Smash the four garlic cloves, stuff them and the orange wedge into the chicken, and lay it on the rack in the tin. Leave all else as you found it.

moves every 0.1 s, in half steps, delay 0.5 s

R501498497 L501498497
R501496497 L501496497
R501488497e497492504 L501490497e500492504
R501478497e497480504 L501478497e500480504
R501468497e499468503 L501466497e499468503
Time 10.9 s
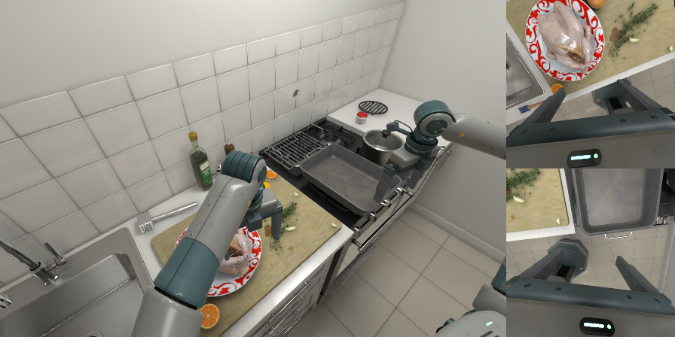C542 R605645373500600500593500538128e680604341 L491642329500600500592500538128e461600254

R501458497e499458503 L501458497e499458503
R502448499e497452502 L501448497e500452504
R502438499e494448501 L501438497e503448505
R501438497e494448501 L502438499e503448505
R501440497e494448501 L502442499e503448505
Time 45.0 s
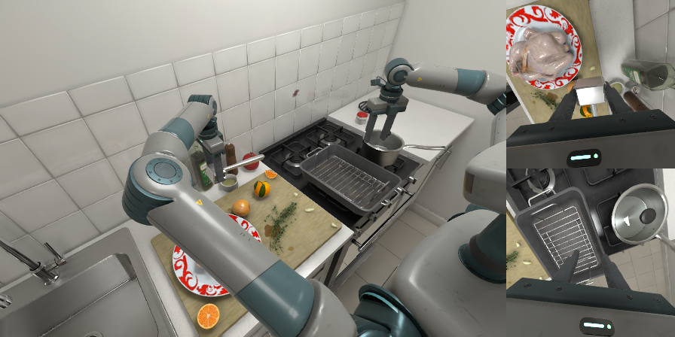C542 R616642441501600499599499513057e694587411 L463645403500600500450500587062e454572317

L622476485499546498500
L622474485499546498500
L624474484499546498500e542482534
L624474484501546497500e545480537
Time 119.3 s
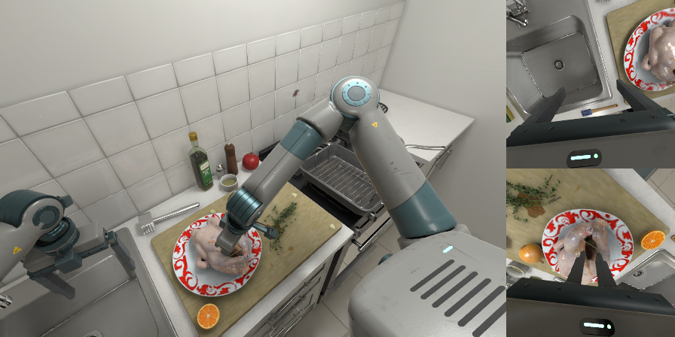C542 R471669344473595516451500413025e554566373 L399644311500600500588500547126e382591230

R614486537492530490504
R623496539492532490500
R624500538492532490504e598498516
R624506538492534490500e599502514
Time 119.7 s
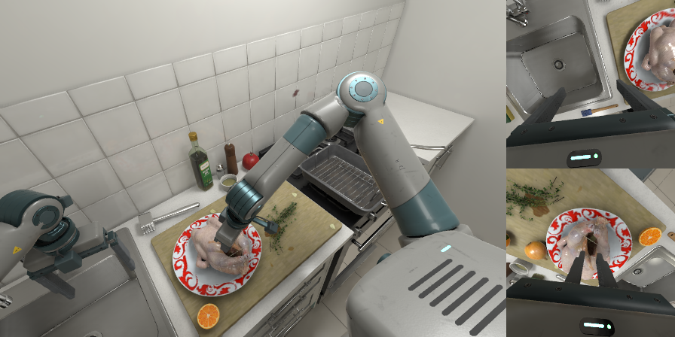C542 R474661345474595515449500414033e562560372 L399644311500600500588500547126e382591230

R623512537492534490500e601510513
R623520537491534491500e604522513
R622526538491532491500e606530514
R620532539490532494500e609536510
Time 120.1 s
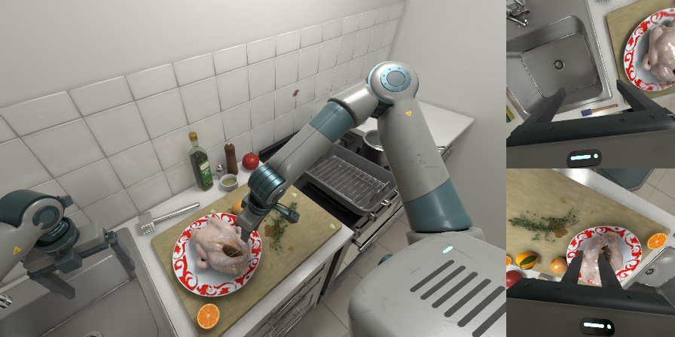C542 R494659351481597515434499425041e580559375 L399644311500600500588500547126e382591229

R619536537490532494500
R618536535490534494500e616564511
R616536536492532493500e618580510
R614536537492532493500e619594505
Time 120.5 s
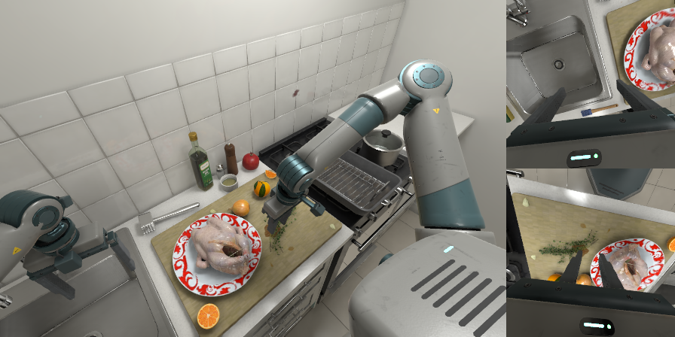C542 R516661358489598513420499440041e599562377 L399644311500600500588500547126e382592229

R611534535492530493500e616596495
R602532530492528493500e605588487
R588526527493526495500e589582483
R572522522495520496500e570564482
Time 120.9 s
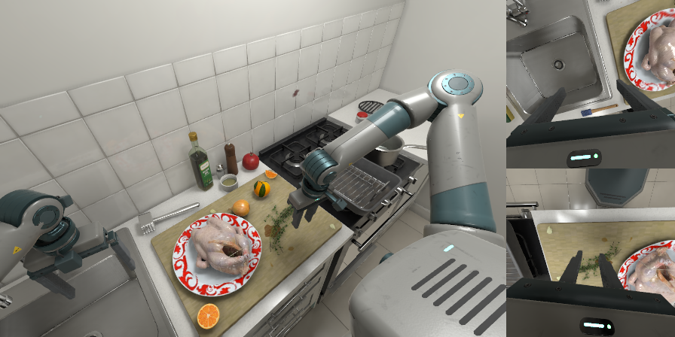C542 R537668365494599508409498458041e621572378 L399644311500600500588500547126e382591229

R555516517495516496500
R535510510
hold
hold
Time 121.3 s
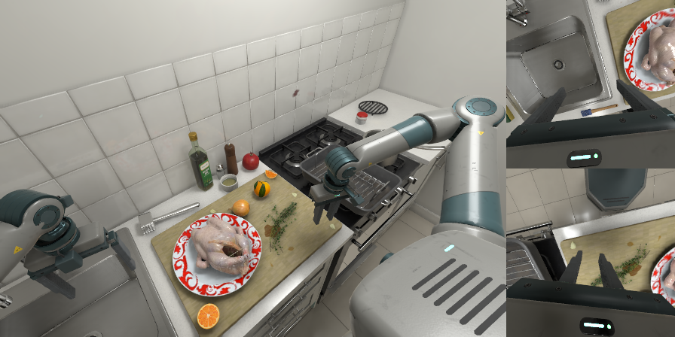C542 R556674371498600503403499475041e642589376 L400644311500600500588500547126e382592229

hold
hold
hold
R499498498
